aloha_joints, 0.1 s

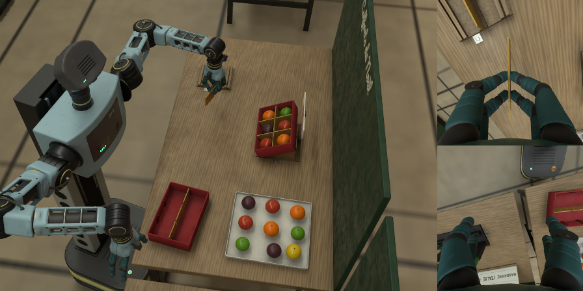R joints -4 119 11 116 -61 83 118, 387 -350 238, 0 0 -100, 0 100 0, 112, tips 19 -66 131, 19 66 131, -19 66 131, -19 -66 131. L joints 110 111 -106 116 -96 96 -4, 308 501 123, -1 1 -100, 99 -17 -1, 0, tips 19 5 130, 19 -8 131, -19 -8 130, -19 6 130. Torso joints 699. Base. Camera 859 -834 1581, -23 57 -79, 92 38 1
[1.916, 1.940, -1.842, 2.032, -1.670, 1.677, -0.069, 0.00, 0.019, 0.005, 0.130, 0.019, -0.008, 0.131, -0.019, -0.008, 0.130, -0.019, 0.006, 0.130, -0.064, 2.077, 0.192, 2.031, -1.067, 1.448, 2.068, 1.00, 0.019, -0.066, 0.131, 0.019, 0.066, 0.131, -0.019, 0.066, 0.131, -0.019, -0.066, 0.131, 0.699, 0.000, 0.000, 0.000]

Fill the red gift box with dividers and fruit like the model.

[1.917, 1.758, -1.890, 2.063, -1.624, 1.619, -0.007, 0.00, 0.019, -0.007, 0.124, 0.019, 0.011, 0.121, -0.019, 0.010, 0.121, -0.019, -0.010, 0.122, -0.063, 2.075, 0.190, 2.032, -1.067, 1.448, 2.068, 1.00, 0.019, -0.066, 0.131, 0.019, 0.066, 0.131, -0.019, 0.066, 0.131, -0.019, -0.066, 0.131, 0.699, 0.000, 0.000, 0.000]
